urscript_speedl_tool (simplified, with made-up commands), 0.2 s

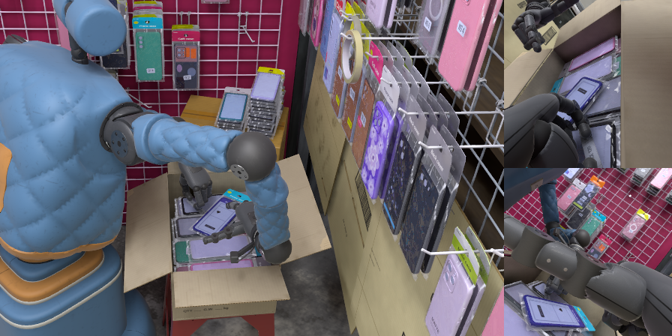R 24 1039 1142, -20 82 54, -28 -58 77, 43, tips 125 10 37, 28 100 125, 6 41 65, -13 37 60. L -103 1127 1319, 2 100 -3, -65 4 76, 13, tips 17 -26 108, 26 -67 109, 6 -44 74, -13 -40 66. Camera 1684, 3 60 80, 100 -6 0

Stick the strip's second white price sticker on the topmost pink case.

right: speedl(in_tool([0.000, 0.000, 0.000, 0.00, 0.00, 0.00]), a=5)
right: rq_move(140)
right: set_thumb([0.000, 0.000, 0.000])
right: set_index([0.000, 0.000, 0.000])
right: set_middle([0.000, 0.000, 0.000])
right: set_ring([0.000, 0.000, 0.000])
left: speedl(in_tool([-0.001, 0.000, 0.007, 0.00, 0.00, 0.00]), a=5)
left: rq_move(218)
left: set_thumb([0.000, 0.000, 0.000])
left: set_index([0.000, 0.000, 0.000])
left: set_middle([0.000, 0.000, 0.000])
left: set_ring([0.000, 0.000, 0.000])
